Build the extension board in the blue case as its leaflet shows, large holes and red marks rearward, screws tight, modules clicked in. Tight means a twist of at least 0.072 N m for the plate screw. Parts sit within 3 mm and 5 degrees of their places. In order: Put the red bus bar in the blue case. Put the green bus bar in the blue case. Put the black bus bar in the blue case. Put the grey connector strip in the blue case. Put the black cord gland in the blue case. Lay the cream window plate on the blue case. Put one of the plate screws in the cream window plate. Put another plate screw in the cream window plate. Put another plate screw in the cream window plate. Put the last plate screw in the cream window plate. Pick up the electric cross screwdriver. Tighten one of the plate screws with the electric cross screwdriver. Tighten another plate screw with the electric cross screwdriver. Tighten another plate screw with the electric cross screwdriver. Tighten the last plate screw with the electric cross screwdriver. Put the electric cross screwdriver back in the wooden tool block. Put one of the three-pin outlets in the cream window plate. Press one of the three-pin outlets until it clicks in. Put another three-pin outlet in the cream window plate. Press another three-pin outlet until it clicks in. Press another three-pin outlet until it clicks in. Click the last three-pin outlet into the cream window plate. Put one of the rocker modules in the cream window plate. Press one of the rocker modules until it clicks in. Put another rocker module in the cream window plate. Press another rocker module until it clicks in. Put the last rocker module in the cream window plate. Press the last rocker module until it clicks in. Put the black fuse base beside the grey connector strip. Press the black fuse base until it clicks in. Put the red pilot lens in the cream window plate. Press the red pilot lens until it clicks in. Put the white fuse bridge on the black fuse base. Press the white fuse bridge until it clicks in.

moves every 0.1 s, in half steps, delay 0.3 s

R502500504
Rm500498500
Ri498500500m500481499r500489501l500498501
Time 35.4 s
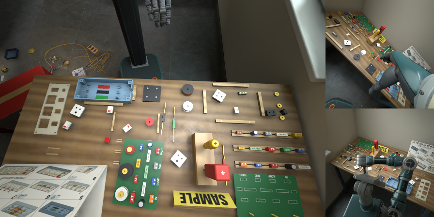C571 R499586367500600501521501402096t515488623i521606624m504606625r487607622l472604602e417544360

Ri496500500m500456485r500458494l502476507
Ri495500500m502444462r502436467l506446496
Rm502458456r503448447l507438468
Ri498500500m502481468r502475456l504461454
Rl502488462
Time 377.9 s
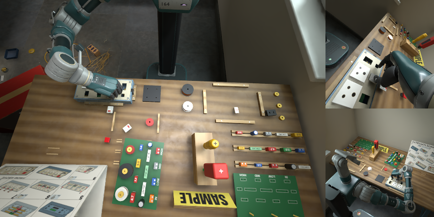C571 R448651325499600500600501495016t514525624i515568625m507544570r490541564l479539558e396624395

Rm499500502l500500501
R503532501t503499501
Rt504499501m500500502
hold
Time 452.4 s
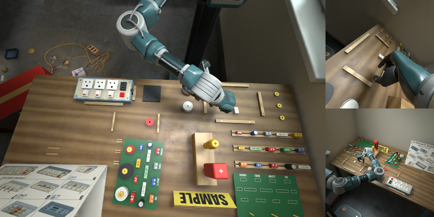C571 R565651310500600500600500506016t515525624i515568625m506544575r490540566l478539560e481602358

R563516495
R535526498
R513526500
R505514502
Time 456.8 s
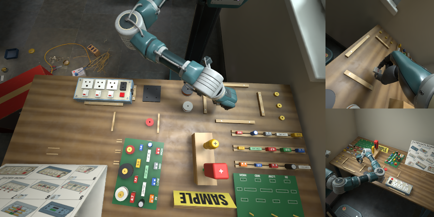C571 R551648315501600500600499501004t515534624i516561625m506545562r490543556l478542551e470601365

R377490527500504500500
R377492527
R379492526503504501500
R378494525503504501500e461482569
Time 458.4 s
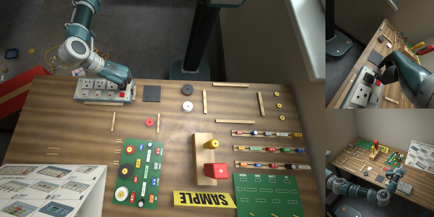C571 R457644334504600500600496492004t515534624i516561625m506545562r490543556l478542550e442593412

hold
R504498503
hold
hold
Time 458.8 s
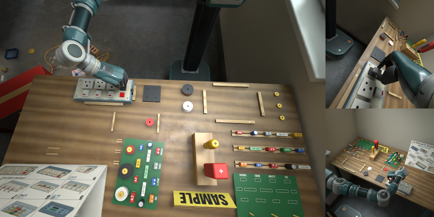C571 R455648335503600500600497492004t515534624i516561625m506545562r490543556l478542550e442593412

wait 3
R502506499499498498500
R502512499498496496500
R502516499
R503512501
R504506503t503516495
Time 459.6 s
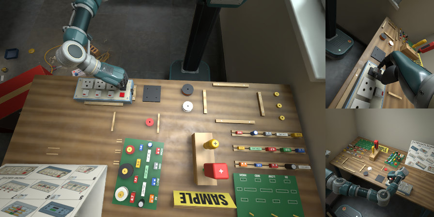C571 R455649335505600500600495493004t515534624i516561625m506545562r490543556l478542550e442594412

hold
hold
hold
hold
hold
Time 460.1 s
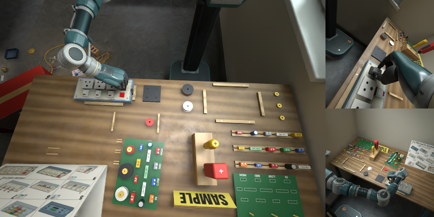C571 R455650334505600499600495493004t516534624i516561625m506545562r490543556l478542550e442594411

R504498503
R504494503
R504500503
R502506504
R502506504
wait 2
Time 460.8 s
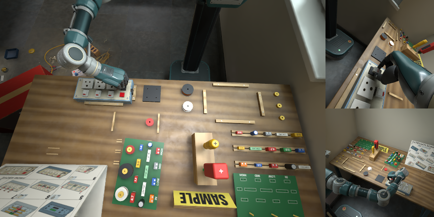C571 R455650334505600499600495493005t516534624i516561625m506545562r490543556l478542550e442594411

R502502504
R503500505
R504500503
R503500501
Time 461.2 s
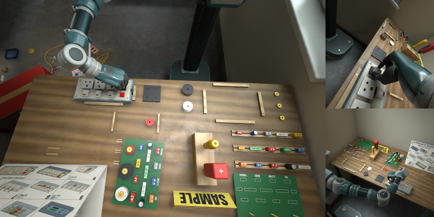C571 R455650334505600499600495493005t516534624i516561625m506545562r490543556l478542550e442595411

R502502499
R501500502
R500500504
R501500506
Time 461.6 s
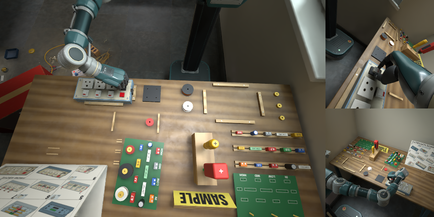C571 R455650334505600499600495493005t516534624i516561625m506545562r490543556l478542550e442595411

R503500505
R505500504
R505502502
R504502500
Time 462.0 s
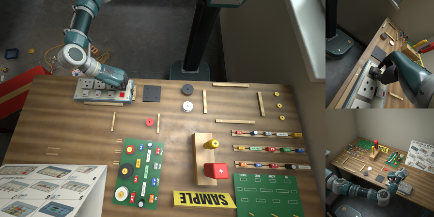C571 R455650335505600499600495493005t516534624i516561625m506545562r490543556l478542550e442594412

hold
R501500502
R502502504
R502504504t501517494
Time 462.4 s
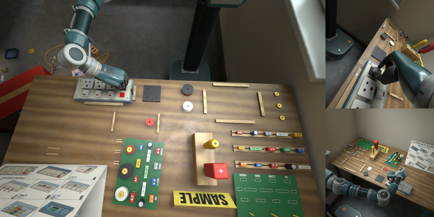C571 R455650334505600499600495493005t516533624i516561625m506545562r490543556l478542550e442595411

hold
hold
hold
hold
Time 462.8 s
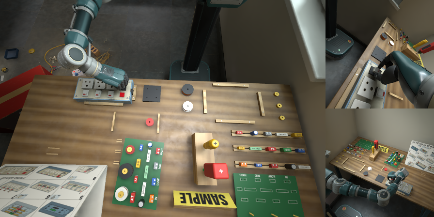C571 R455650334505600499600495493005t516534624i516561625m506545562r490543556l478542550e442595411

hold
R504496503498500501500
R504492503496498502500
R504492503492494502500
R504494503488492504500
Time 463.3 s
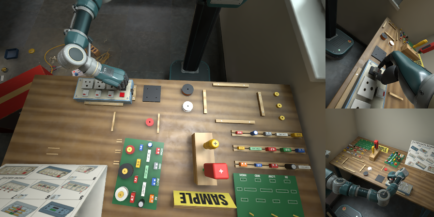C571 R455650334505600499600495493004t516534624i516561625m506545562r490543556l478542550e442595412

R502502504490494503500
R502508504
R501508502
hold
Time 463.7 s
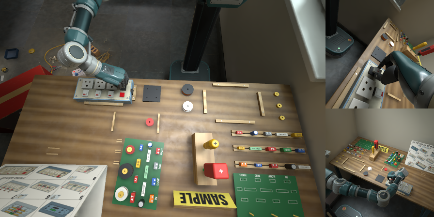C571 R456649335503600493600497498004t516534624i516561625m506545562r490543556l478542550e442594414

hold
R502504504
R502502504
R503502501
hold
R502502499
hold
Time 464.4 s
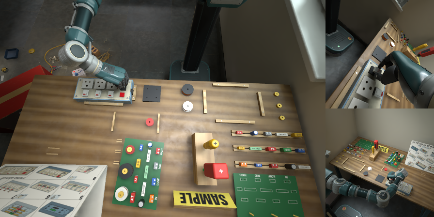C571 R455650335503600492600496498004t516534624i516561625m506545562r490543556l478542550e442594414

R501502502
R501502506
R503502505
R505502504
R504500500e500494496
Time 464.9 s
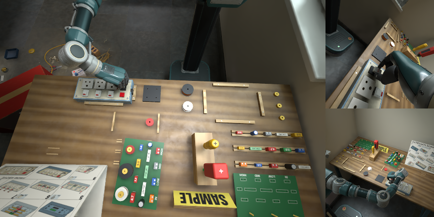C571 R455650335503600492600496498004t516534624i516561625m506545562r490543556l478542550e442594414

R505498497
R504496498
R502500504
hold
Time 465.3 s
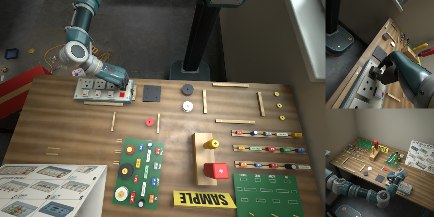C571 R455651335503600493600497498004t516534624i516561625m506545562r490543556l478542550e441593414

R501502502
hold
hold
hold
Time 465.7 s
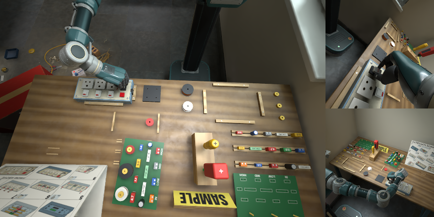C571 R455651335503600493600496498004t516534624i516561625m506545562r490543556l478542550e441593414

R503500501t502521492i503481493m500500501l500500501
Rt502520493r500500501
Rt501507498i501493498r500500501l501500500
Rt500499500i499501500m500500499r500500499l500500499
